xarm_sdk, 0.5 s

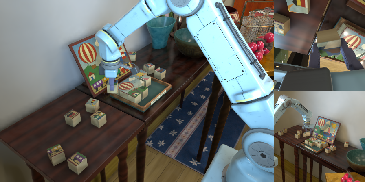R 612 -50 96, 0 1 -100, 56 -83 -1, 38. Base. Camera 104 513 595, 47 -68 -57, -82 -58 1
arm.set_servo_cartesian([611.6, -49.6, 95.8, -179.6, -0.1, 34.2])
arm.set_gripper_position(452)
base.move(0.0, 0.0, 0.0)

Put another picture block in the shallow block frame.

arm.set_servo_cartesian([559.8, -174.4, 92.9, -179.5, 0.3, 5.8])
arm.set_gripper_position(339)
base.move(0.1, 0.0, 0.0)
